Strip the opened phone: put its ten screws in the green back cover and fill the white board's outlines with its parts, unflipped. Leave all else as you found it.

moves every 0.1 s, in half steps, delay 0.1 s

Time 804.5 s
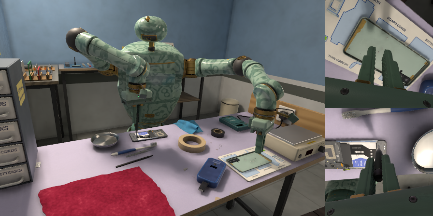C520 R478583432500600500417500444011e415507460 L592595403503600491433495426012e596527480

R501490501500530500500
R499492501499566499500
R499494501499598499500
R499496501499610499500
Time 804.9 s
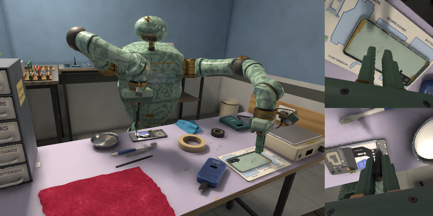C520 R478581432500600500405500468011e415506461 L592595403503600491433495426012e596527480

R499498501499612499500
R499498501499614499500e504490504
R500498503499614499500
R500498503499614499500
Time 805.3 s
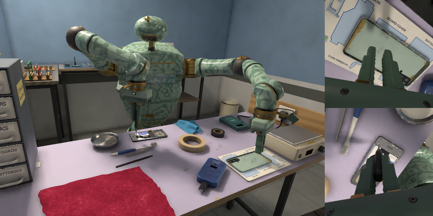C520 R478581432500600500414500550011e415505461 L592595403503600491433495426012e596527480

R500500503499614499500
R499500501499614499500
R500498503499614499500
R500498503499614499500
